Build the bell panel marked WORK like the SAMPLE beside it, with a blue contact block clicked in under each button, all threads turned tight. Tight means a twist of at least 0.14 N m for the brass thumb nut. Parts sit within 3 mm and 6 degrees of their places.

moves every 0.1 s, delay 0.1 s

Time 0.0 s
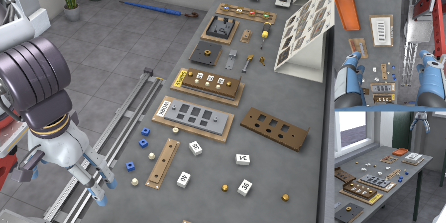C547 R457628330499600500407499537126t518426647i518574647m482574647r482426647e394528389

hold
B503500497
B512500490
B524500480
B537500470
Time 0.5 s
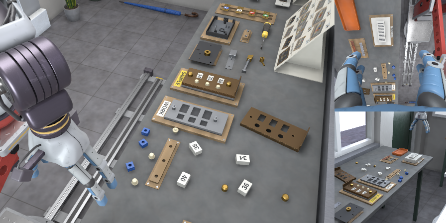C547 R457628331500600500408499538126t518426647i518574647m482574647r482426647e395528390

B547501462
B556503455
B563506449
B567508445
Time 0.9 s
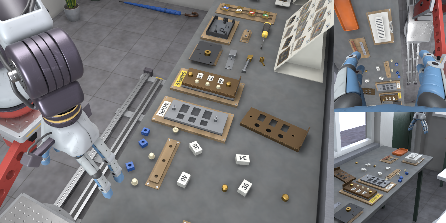C547 R461628338500600501414499550126t518426647i518574647m482574647r482426647e408528406

B569510444
B567513444
B563515447
B556515452
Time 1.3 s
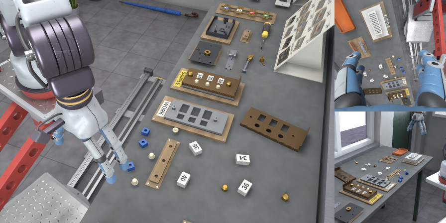C547 R463628347500600501421499562126t518426647i518574647m482574647r482426647e419528419

B548515458
B538514466
B527511475
B516507486
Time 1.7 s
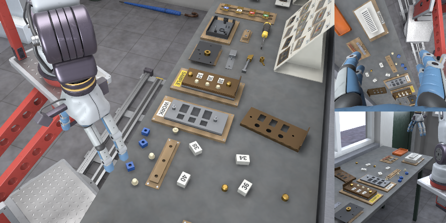C547 R463628354500600501429499570126t518426647i518574647m482574647r482426647e429528431

hold
hold
hold
hold
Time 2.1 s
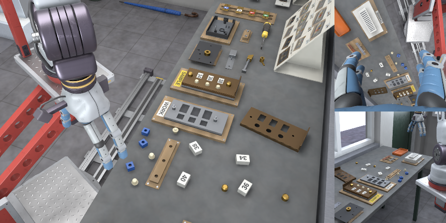C547 R463628355500600501430499571126t518426647i518574647m482574647r482426647e430528434

hold
R505504504500501499500t500503500i500498500m500498500r500502500
R512508509501502499500t500506500i500494500m500494500r500506500
R522515516502503498500t500509500i500491500m500491500r500509500
R528522522503503497500t500510500i500490500m500490500r500510500
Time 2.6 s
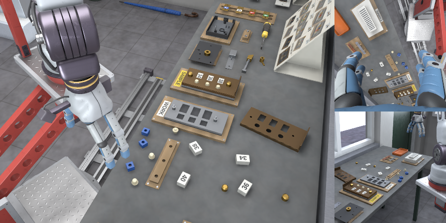C547 R466630357501600501431499573123t518431647i518569647m482569647r482431647e432528434

R533529526503504496500t500509500i500490500m500490500r500510500
R535534527503505496500t500507500i500489500m500489500r500511500
R536539527503505496500t500505500i500489500m500489500r500511500
R536543527503505496500t500505500i500489500m500489500r500511500
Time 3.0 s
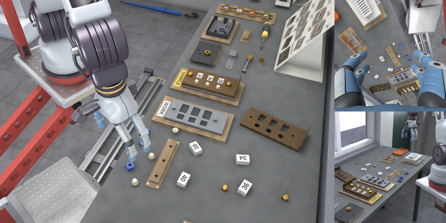C547 R480642368506600505436499577098t518442647i518556647m482556647r482444647e438530433

R536545527503505496500t500506500i500489500m500489500r500511500
R536546528503505495500t500507500i500489500m500489500r500511500
R535546528503505495500t500508500i500489500m500489500r500511500
R535545527503505495500t500509500i500489500m500489500r500511500
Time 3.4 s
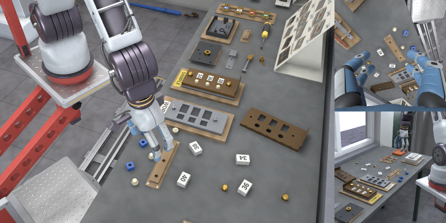C547 R495661380512599509441500581078t518450647i518543647m482543647r482457647e448535428

R535543527502505495500t500509500i500495500m500495500r500505500
R535541528502505495500t500509500i500495500m500495500r500505500
R535537528502504496500t500509500
R535534527503504496500t500505500
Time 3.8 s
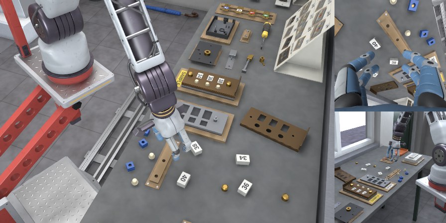C547 R509679391518598511447500585058t518461647i518535647m482535647r482465647e461543424

R535529527502505495500t500501499i500498499m500498499r500502499
R534524525502505495500t500502500i500499500m500499500r500501500
R529518523502504496500t500502500
R524514518502503496500
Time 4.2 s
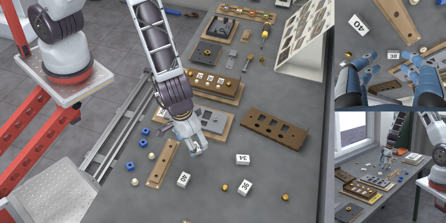C547 R523690402524596513453500588052t518465647i518533647m482533647r482467647e472549424

R514508511
R507504505500501499500
R502502501
R501502501
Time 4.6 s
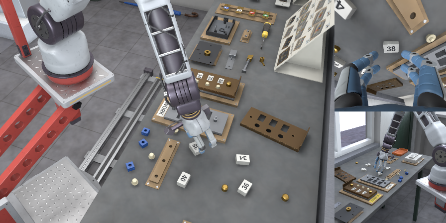C547 R529693406527595514455500589051t518466647i518533647m482533647r482467647e475551425

R500501500
hold
hold
hold
R500504501
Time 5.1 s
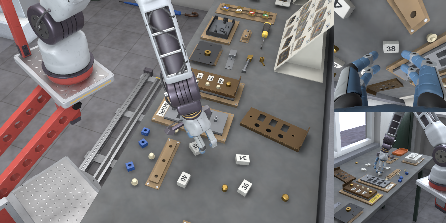C547 R529694407527595514455500589051t518466647i518533647m482533647r482467647e476552425

R500509501
R500513502
R500514501t500502500i500498500m500498500r500502500
R499512501t500506500i500494500m500494500r500506500
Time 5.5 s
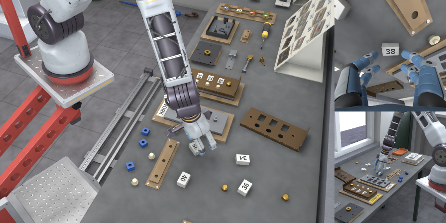C547 R529698407527595514455500589050t518467647i518533647m482533647r482467647e478554423

R500509500t500509500i500491500m500491500r500509500
R500504500t500510500i500489500m500489500r500511500
Rt500506500i500494500m500494500r500506500
Rt500500499i500500499m500494499r500506499
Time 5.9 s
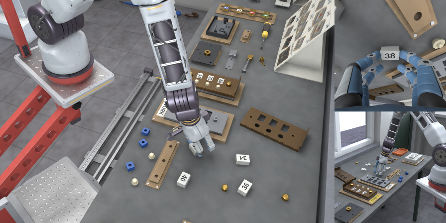C547 R529700407527595514455500589037t518474647i518526648m482523647r482477647e479556422

Rt500506498i500492497m500495498r500505498
Rt500510497i500485495m500489496r500511496
Rt500514496i500480494m500486495r500514495
hold
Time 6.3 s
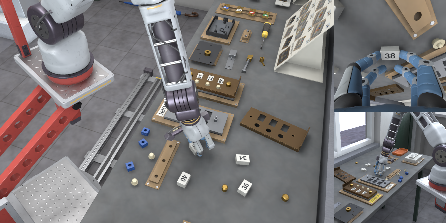C547 R529700407527595514455500589035t518475647i518526647m482513644r482487644e479556422

Rt500514496i500480494
R500499501500498500500
R501493506500490500500
R503485512500480500500
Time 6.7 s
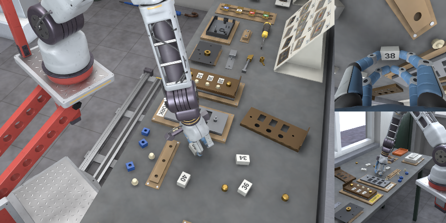C547 R529700408527595514453500588035t518475647i518525647m482507642r482493642e479556422

R506477519500467500500
R507473524501457500500
R506478527501451500500
R505485528500449500500
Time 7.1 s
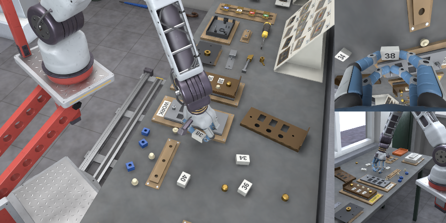C547 R530690418515595527412500547035t518475647i518525647m482507642r482493642e478552428

R505493528500448500500
R505498527500448500500
R506501525500449501500
R505501524500449501500
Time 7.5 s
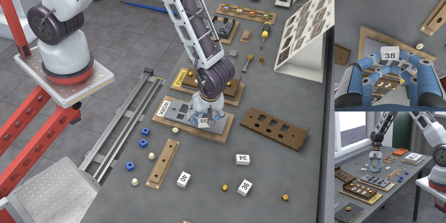C547 R531688427495595530401500484035t518475647i518525647m482507642r482493642e483553433

R506502524501449500500
R506503523501450500500
R506507520500454500500
R505510516500461500500
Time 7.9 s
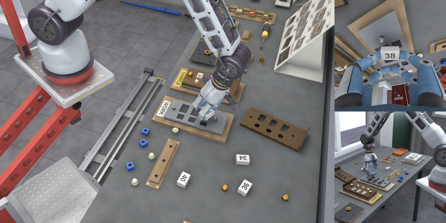C547 R533690437475595518442500418035t518475647i518525647m482507642r482493642e492558444

R503509510500475500500
R502506505500489500500
R501503502500497500500
R500502501
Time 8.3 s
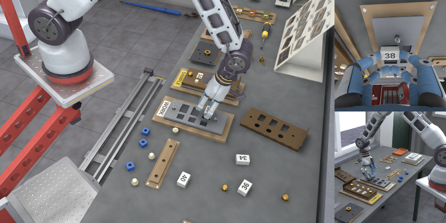C547 R534692440471595512463500407035t518475647i518525647m482507642r482493642e495560448

hold
R500501499
hold
hold
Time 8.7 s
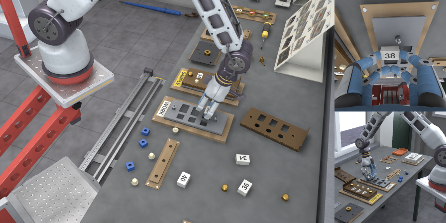C547 R534693440471595512463500407035t518475647i518525647m482507642r482493642e495560448

hold
R500500501499500505500
R499500501498500510500
R500503501499500508500
R500504500
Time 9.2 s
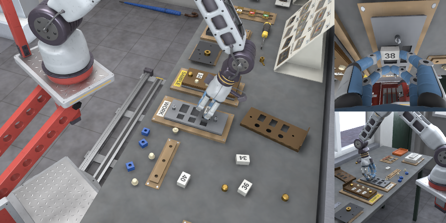C547 R534693440463592510463495407035t518475647i518525647m482507642r482493642e498564448

R501503500500500501500
R503501501500500500500
R501501501500500497500
R499502500500500493500
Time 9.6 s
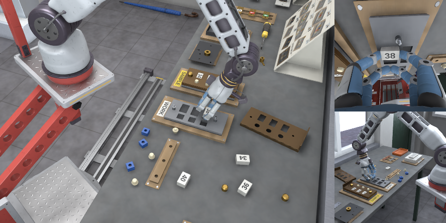C547 R534694440462592510463495407035t518475647i518526647m482507642r482493642e499564448

R498502499501500492500
R498502499501500494500
R499502499
R499501500500500498500
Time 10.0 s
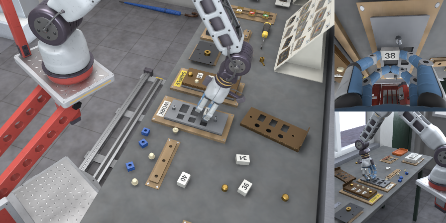C547 R533695440471595511463499407035t518475647i518526647m482507642r482493642e496561448

hold
hold
R500501500
hold
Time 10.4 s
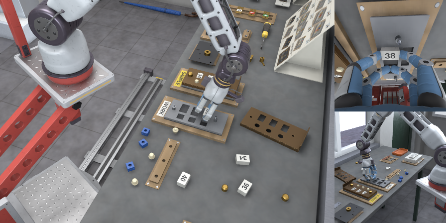C547 R533695440472595511463500407035t518475647i518526647m482507642r482493642e496561448

hold
hold
Rt500507498i500490498m500499500r500501500
R500501500t500499500i500499500m500499500r500501500
Ri500501500m500501500r500499500
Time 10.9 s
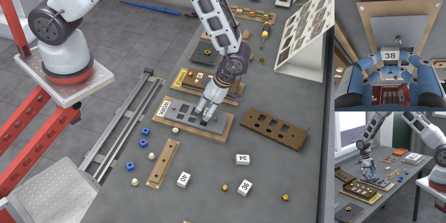C547 R533695440472595511463500407036t518474647i518526647m482507642r482493642e496561448

hold
Rt500500499i500502500m500502500r500498500
Ri500502500m500502500r500498500
Rt500496500i500506501m500506501r500494501
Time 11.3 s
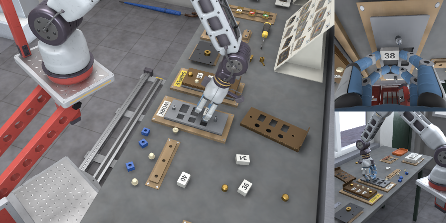C547 R533695440472595511463500407039t518472646i518527646m482509642r482491642e496561448

R500501500t500492500i500510500m500516503r500484503
Rt500493500i500511500m500519504r500481504
Rt500498500i500511500m500516503r500484503
R501497498500498500500t500502500i500504500
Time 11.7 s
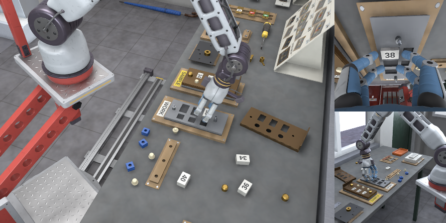C547 R533696440472595511463500407055t518465647i518537646m482526646r482474646e496561448

R502490495500495500500t500503500i500498500m500505501r500495501
R506483486500485498500i500495500
R511478473499471495500i500494500
R517479460499458493500t500499500i500498500m500503500r500497500
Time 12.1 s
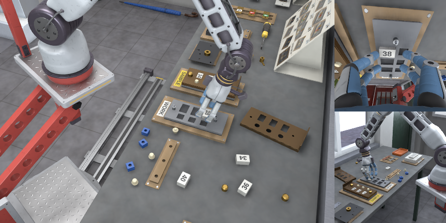C547 R535691436472596507477500403051t518468647i518535646m482531646r482469646e495559448

R521485452500450492500
R523493448501447491500
R525498448503446491500t500499500
R525504450504447492500
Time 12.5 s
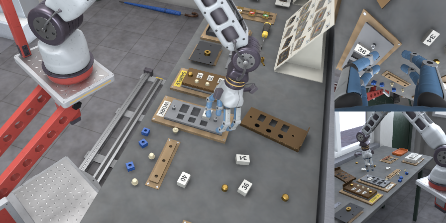C547 R546686414487599492553501415050t518467647i518533646m482533646r482467646e491558441

R525509452505449494500
R524513455506452495500
R524517458506455496500
R521518465505461497500
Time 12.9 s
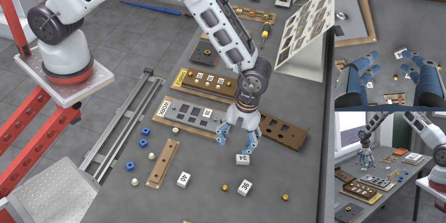C547 R556690395498600497595501468051t518467647i518534646m482533646r482467646e494567430

R514515478503475498500
R507509491502488499500
R502504498
R500502500500499500500
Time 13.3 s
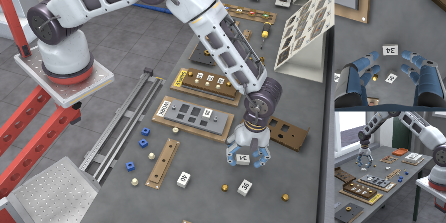C547 R561695390500600500600500491051t518467647i518534646m482533646r482467646e496573425

hold
hold
R500504500
R500509501500499500500
R501513501
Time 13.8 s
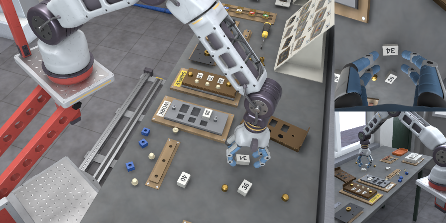C547 R560696390500600500600500492051t518467647i518534646m482533646r482467646e497575424

R501513501500499500500t500502500i500499500m500498500r500502500
R500511500t500505500i500495500m500495500r500505500
R500507500t500508500i500492500m500492500r500508500
Rt500510500i500489500m500489500r500511500
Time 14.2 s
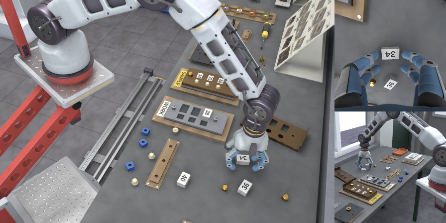C547 R561700390500600500600500493048t518469647i518532646m482532647r482468647e498577424

Rt500505500i500495500m500496500r500504500
R500500500t500504499i500494499m500495499r500505499
Rt500508497i500488496m500491497r500509497
Rt500511496i500483494m500486495r500514495
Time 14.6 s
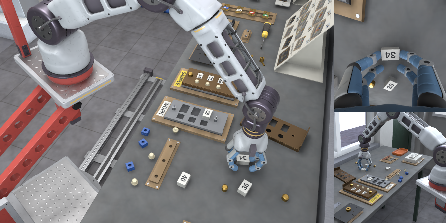C547 R561701390500600500600500493037t518474647i518527647m482523646r482477646e498578424

hold
Rt500514496i500482495m500491497r500509497
Rm500496499r500504499
R499499502500499500500
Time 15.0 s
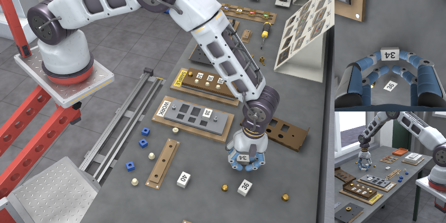C547 R561701390500600500600500493035t518475646i518526646m482510642r482490642e498578424

R493493510500493500500
R486485520500486500500
R477476532499478500500
R471473542500472500500
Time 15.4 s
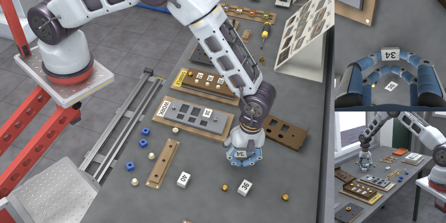C547 R557697395500600500600500506035t518476646i518526646m482509641r482491641e495569428

R467476548500468500500
R466484549500467501500
R466492551500467501500
R466498551500467501500
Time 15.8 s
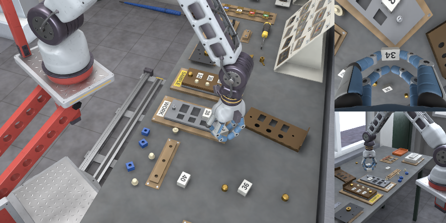C547 R543689414500600499587500549035t518476646i518526646m482509641r482491641e486553440

R465501551500467501500
R465503551500467501500
R467507547501470500500
R472510541501474500500
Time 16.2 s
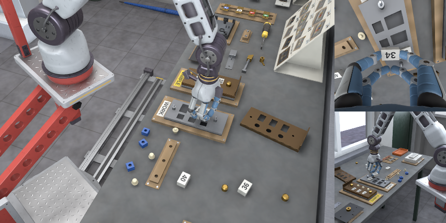C547 R528690435500600499555501583035t518476646i518526646m482509641r482491641e482546450

R481509527500483501500
R491506514500492501500
hold
R500502501
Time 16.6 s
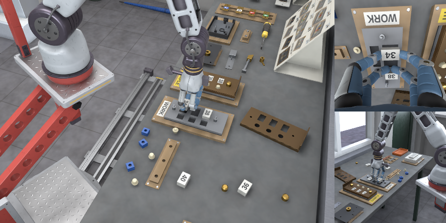C547 R521693444500600499537501593035t518476646i518526646m482508641r482491641e482546454

hold
R500501500
hold
hold
hold
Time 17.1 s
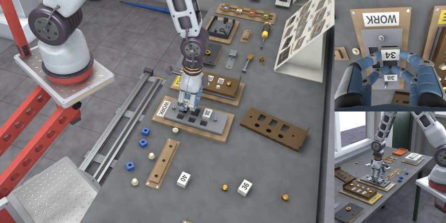C547 R521694445500600500537500593035t518476646i518526646m482508641r482491641e483546454

R498501499495500496500
R497502500492500494500
R498502502494500495500
R500503501
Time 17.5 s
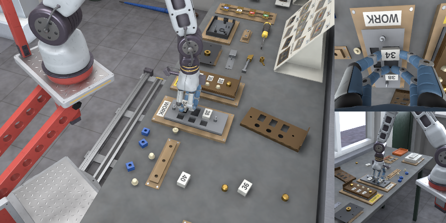C547 R521694444506600492537505593035t518476646i518526646m482508641r482492641e482545456

R499503501
R499502502
R500501500502500502500
R501502499505500504500
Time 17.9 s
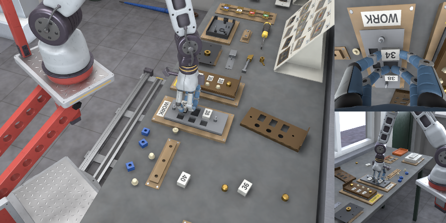C547 R520695445505600493537505593035t518476646i518526646m482508641r482492641e483546456

R501503498506500504500
R501503498505500503500
R501503498503500502500
hold
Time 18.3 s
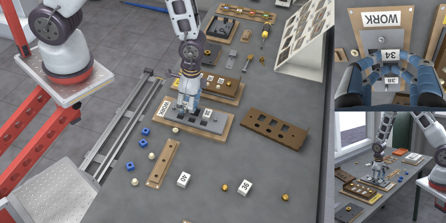C547 R521696444500600500537500593035t518476646i518526646m482508641r482491641e484548453

hold
hold
R500501500t500506498i500490497
Rt499500500i500499500
Rt500499500i500501500m500501500r500499500
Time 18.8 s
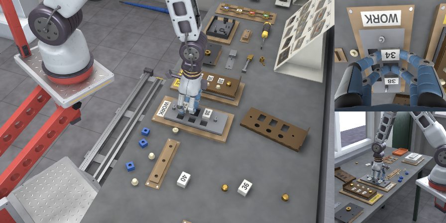C547 R521697444500600500537500593036t518475646i518527646m482508641r482491641e485548453

hold
Rt501500500i500501500m500502500r500498500
Rt500499500m500502500r500498500
Rt500495500i500505500m500506501r500494501
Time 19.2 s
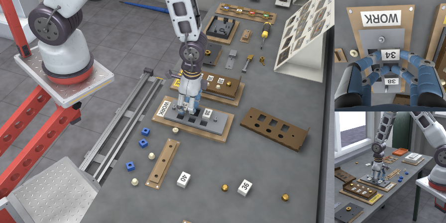C547 R521697444500600500537500593039t518474647i518529647m482510641r482490641e485548453

Rt500493500i500507500m500515504r500485504
Rt500495500i500505500m500517504r500483504
R500499500t500498500i500502500m500515504r500485504
R500495500t500501500i500499500m500509502
